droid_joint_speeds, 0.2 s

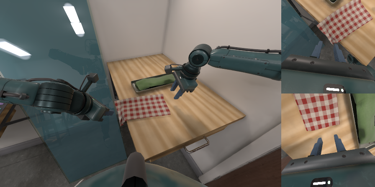R joints 98 48 -100 101 92 -72 -45, 505 -184 896, 18 16 -97, 97 14 21, 39. L joints 121 49 -127 139 58 -51 62, 402 123 908, 50 -28 -82, -61 -79 -10, 37. Torso joints 315. Base. Head -2 42. Camera 113 -3 1250, 74 -3 -67, -4 -100 0

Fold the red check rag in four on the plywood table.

[0.00, 0.00, 0.00, 0.00, 0.00, 0.00, 0.00, 0.65, -0.11, 0.00, 0.07, -0.07, 0.12, 0.01, -0.82, 0.66, -0.001, 0.000, 0.000, 0.00, 0.00, 0.00]
